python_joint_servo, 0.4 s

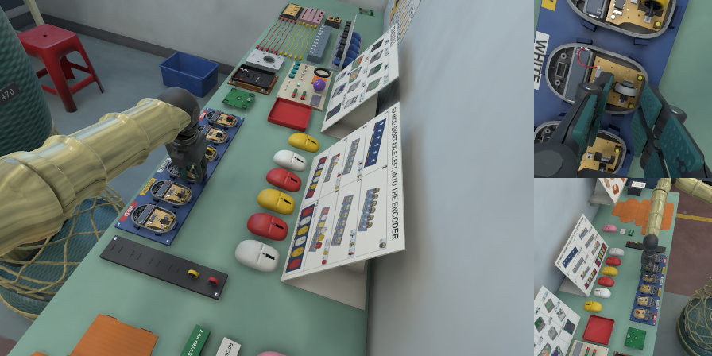R joints 102 27 70 118 93 62 0, 588 72 40, 0 18 -98, 100 -3 0, 32. Torso joints 578. Camera 836 -396 632, -7 66 -75, 96 25 13
arm.servo_j([1.778, 0.469, 1.222, 2.058, 1.623, 1.084, 0.005])
arm.gripper.move(0.032)
torso.move(0.578)

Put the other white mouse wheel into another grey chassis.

arm.servo_j([1.776, 0.473, 1.222, 2.058, 1.622, 1.080, 0.000])
